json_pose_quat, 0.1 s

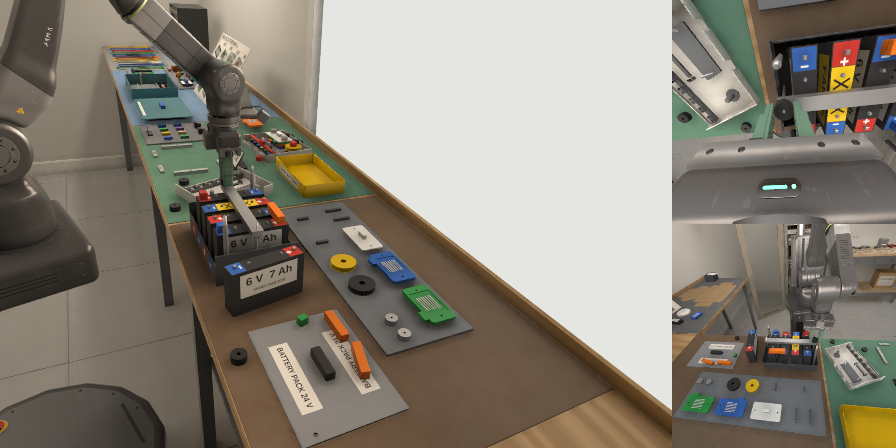R 480 -93 976, 0 0 -100, -28 -96 0, 26. Base. Camera -27 -1010 1433, 60 64 -48, 75 -66 8
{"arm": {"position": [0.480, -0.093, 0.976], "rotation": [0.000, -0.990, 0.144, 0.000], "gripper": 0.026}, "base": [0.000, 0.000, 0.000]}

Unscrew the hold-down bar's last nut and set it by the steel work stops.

{"arm": {"position": [0.480, -0.093, 0.979], "rotation": [0.000, -0.990, 0.143, 0.000], "gripper": 0.037}}
